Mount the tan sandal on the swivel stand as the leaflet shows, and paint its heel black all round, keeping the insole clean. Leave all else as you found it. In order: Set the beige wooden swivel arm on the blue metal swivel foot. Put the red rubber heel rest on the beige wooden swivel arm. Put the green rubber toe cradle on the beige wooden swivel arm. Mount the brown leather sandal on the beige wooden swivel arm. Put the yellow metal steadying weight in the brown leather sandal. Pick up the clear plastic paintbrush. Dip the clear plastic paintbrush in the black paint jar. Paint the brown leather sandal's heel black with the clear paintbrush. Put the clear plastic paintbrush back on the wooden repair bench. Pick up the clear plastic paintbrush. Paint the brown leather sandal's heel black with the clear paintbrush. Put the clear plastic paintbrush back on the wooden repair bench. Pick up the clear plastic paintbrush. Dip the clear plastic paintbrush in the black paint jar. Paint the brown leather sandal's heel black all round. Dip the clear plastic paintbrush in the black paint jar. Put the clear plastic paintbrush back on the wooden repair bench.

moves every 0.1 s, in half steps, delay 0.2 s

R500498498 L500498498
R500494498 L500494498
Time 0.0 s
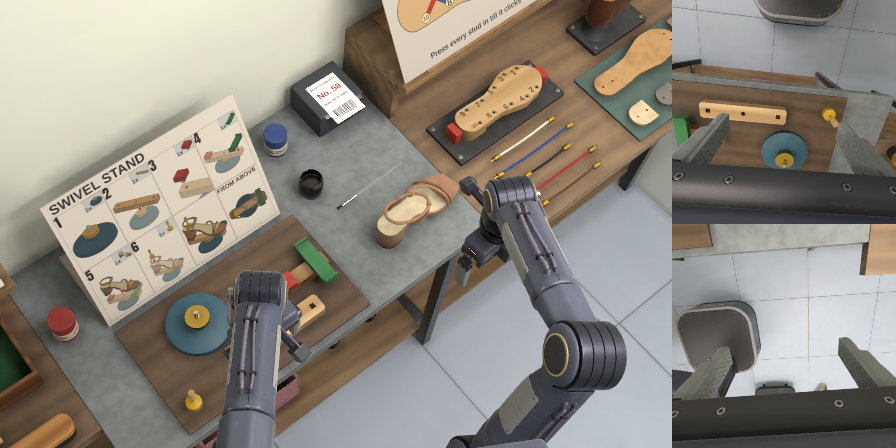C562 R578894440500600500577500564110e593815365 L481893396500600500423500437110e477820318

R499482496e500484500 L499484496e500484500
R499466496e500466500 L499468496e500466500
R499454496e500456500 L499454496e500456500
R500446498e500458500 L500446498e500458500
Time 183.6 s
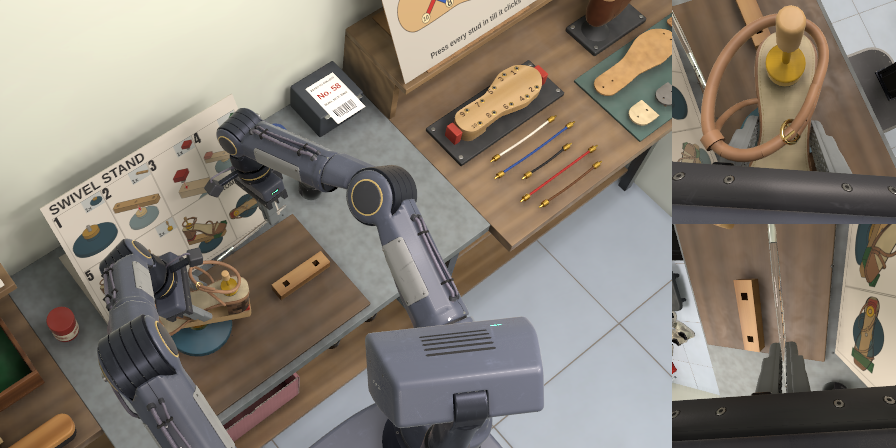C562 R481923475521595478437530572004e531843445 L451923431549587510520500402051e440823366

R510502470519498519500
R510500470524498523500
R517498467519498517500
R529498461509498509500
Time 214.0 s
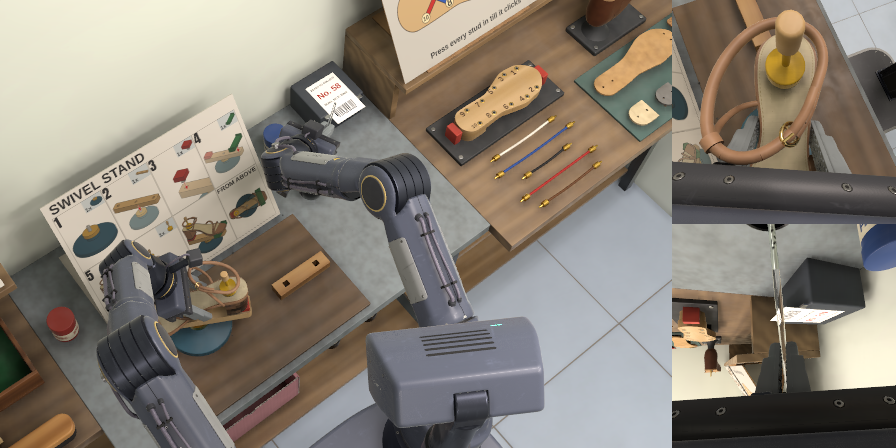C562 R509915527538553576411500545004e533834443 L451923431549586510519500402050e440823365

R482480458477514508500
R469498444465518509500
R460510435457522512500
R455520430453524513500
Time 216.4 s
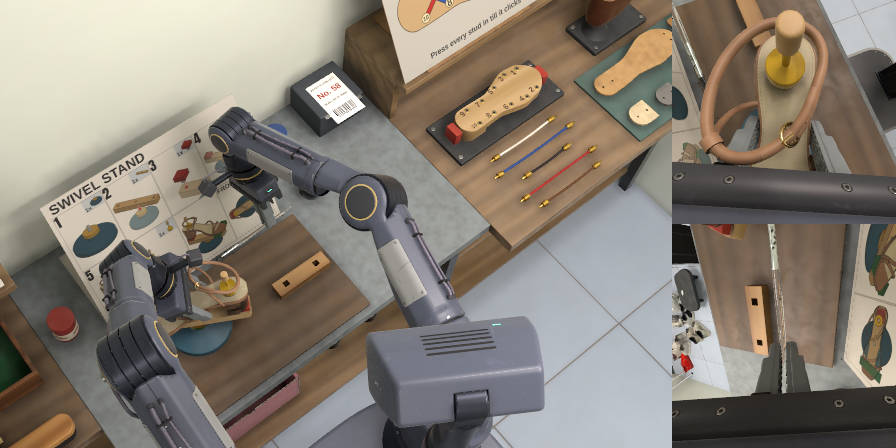C562 R480922473527591470440541569004e526852445 L451923431549586510519500402050e440823365

hold
hold
hold
hold
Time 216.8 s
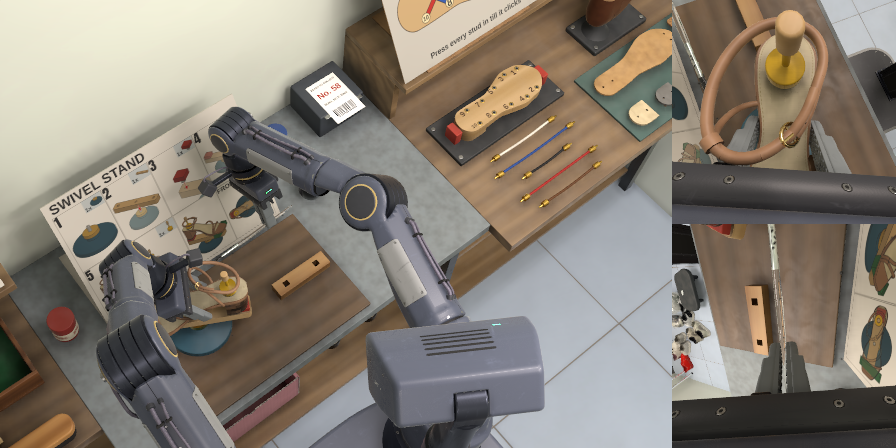C562 R480922473527591470440541569004e526852445 L451923431549586510519500402050e440823365

hold
hold
hold
hold
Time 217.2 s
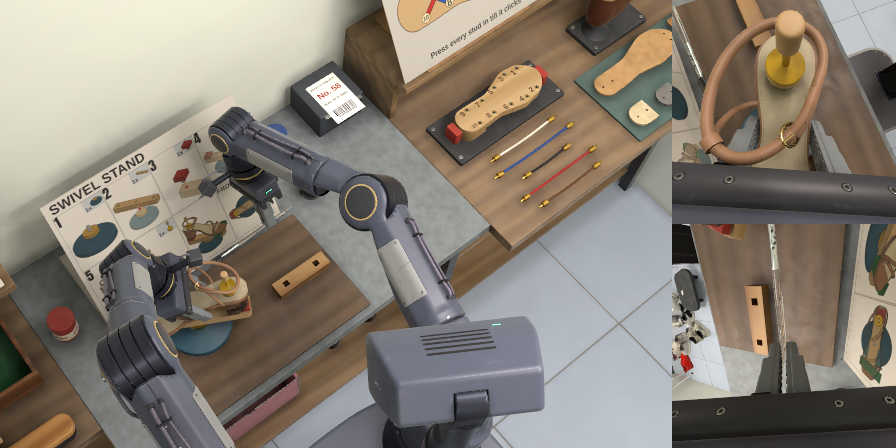C562 R480922473527591470440541569004e526852445 L451923431549586510519500402050e440823365

hold
hold
hold
hold
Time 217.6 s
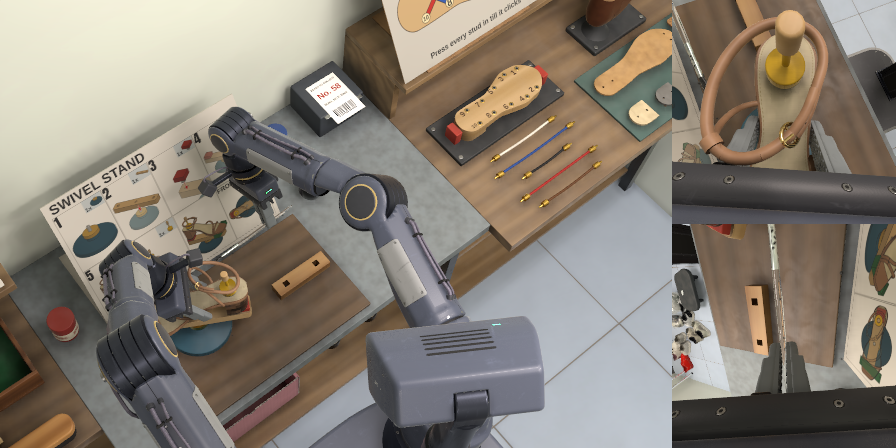C562 R480922473527591470440541569004e526852445 L451923431549586510519500402050e440823365

hold
hold
hold
hold
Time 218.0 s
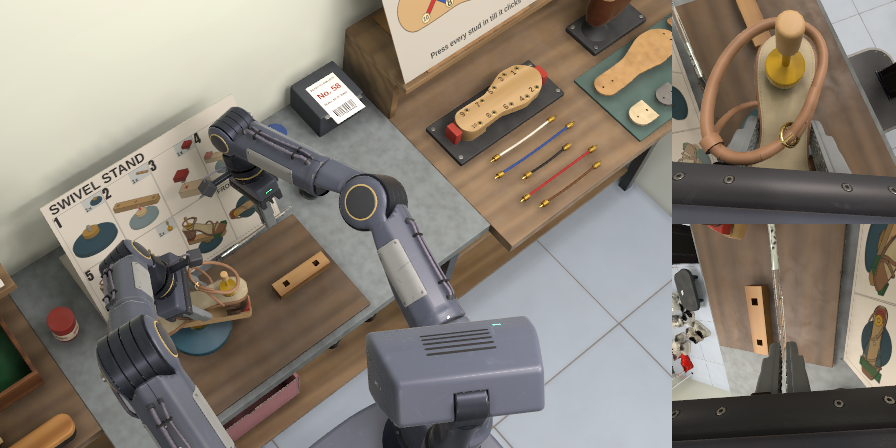C562 R480922473527591470440541569004e526852445 L451923431549586510519500402050e440823365

hold
hold
hold
hold
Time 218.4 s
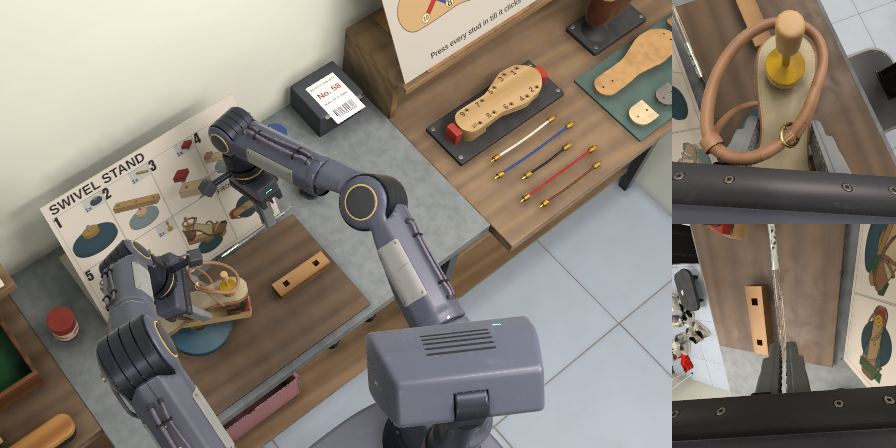C562 R480922473527591470440541569004e526852445 L451923431549586510519500402050e440823365

hold
hold
hold
hold
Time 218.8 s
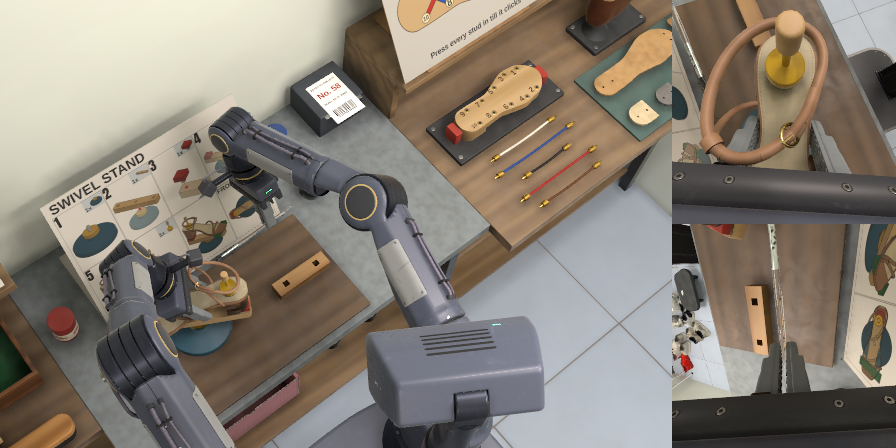C562 R480922473527591470440541569004e526852445 L451923431549586510519500402050e440823365

hold
hold
hold
hold
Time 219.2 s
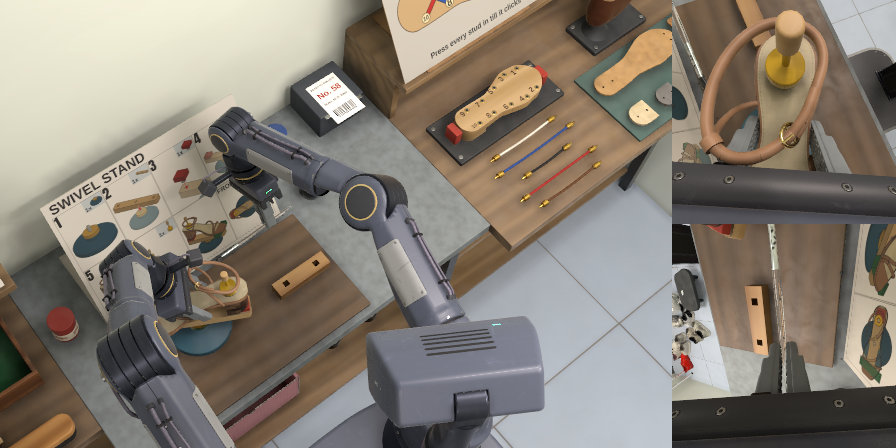C562 R480922473527591470440541569004e526852445 L451923431549586510519500402050e440823365

hold
hold
hold
hold
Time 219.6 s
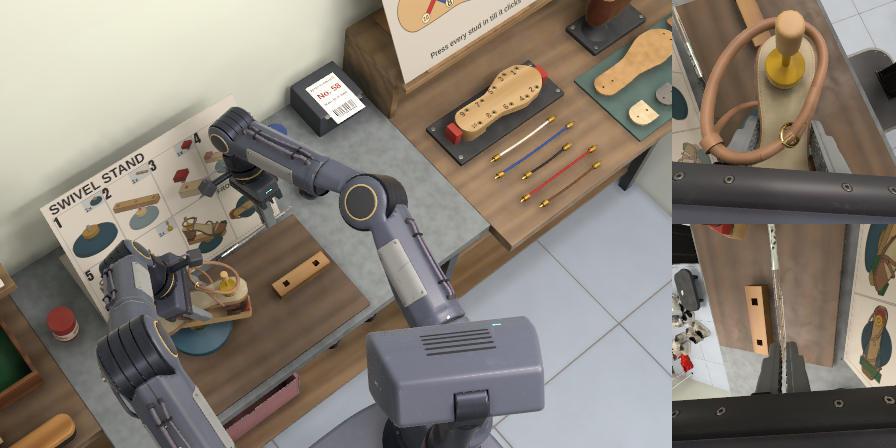C562 R480922473527591470440541569004e526852445 L451923431549587510519500402050e440823365

hold
hold
hold
hold
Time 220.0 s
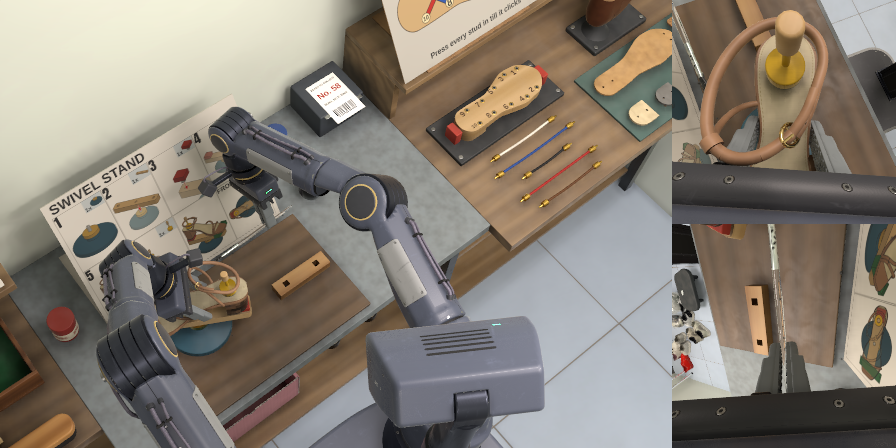C562 R480922473527591470440541569004e526852445 L451923431549587510519500402050e440823365

hold
hold
hold
hold
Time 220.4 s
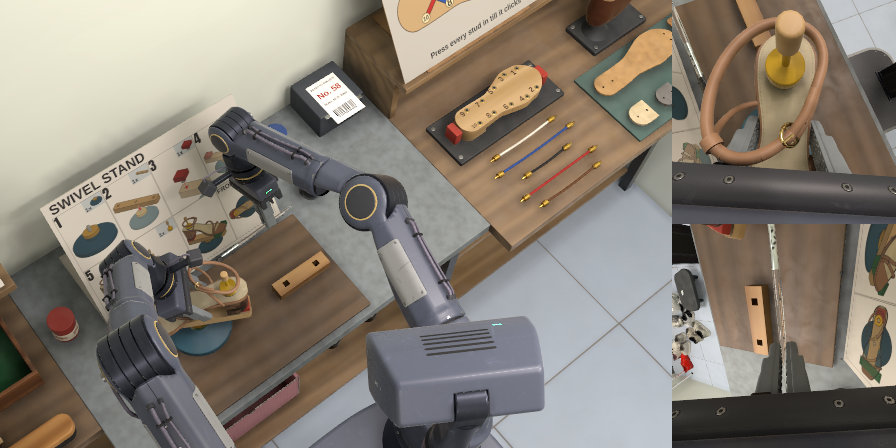C562 R480922473527591470440541569004e526852445 L451923431549587510519500402050e440823365

hold
hold
hold
hold
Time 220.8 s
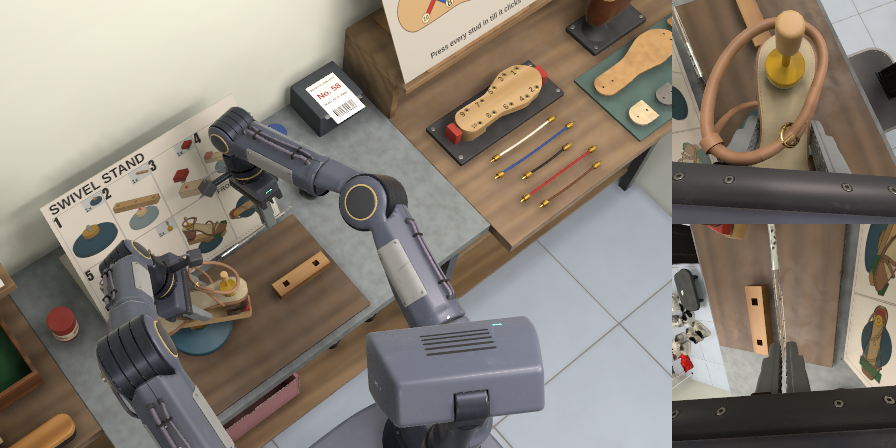C562 R480922473527591470440541569004e526852445 L451923431549587510519500402050e440823365

hold
hold
hold
hold
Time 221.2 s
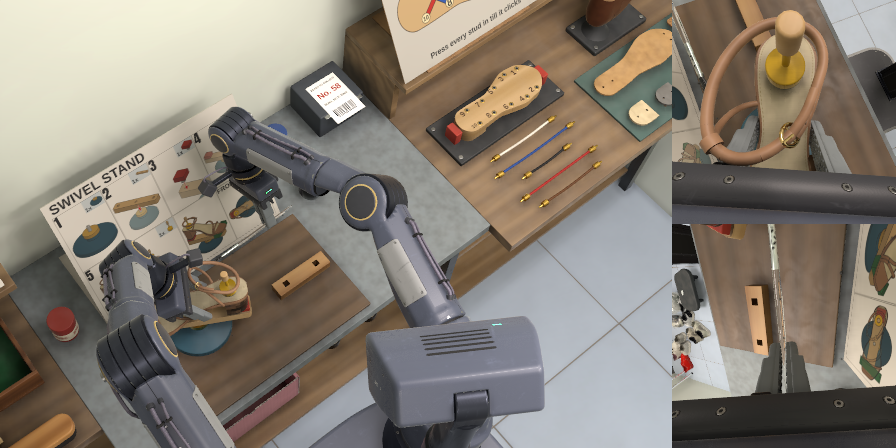C562 R480922473527591470440541569004e526852445 L451923431549587510519500402050e440823365

hold
hold
hold
hold
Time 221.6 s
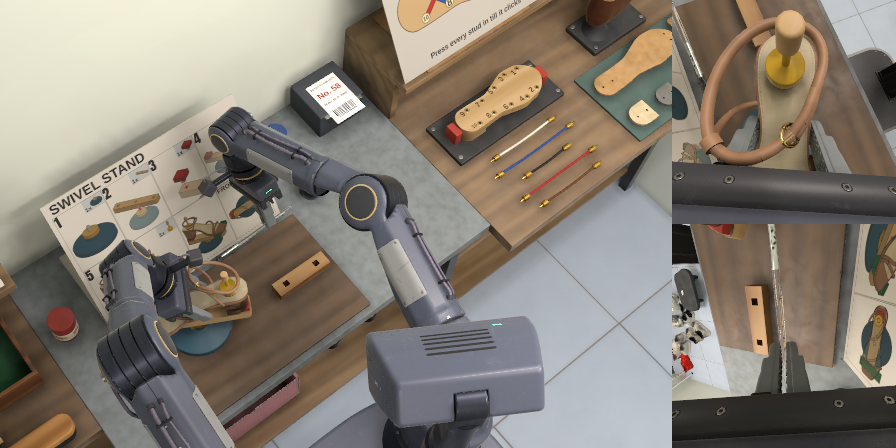C562 R480922473527591470440541569004e526852445 L451923431549587510519500402050e440823365

hold
hold
hold
hold
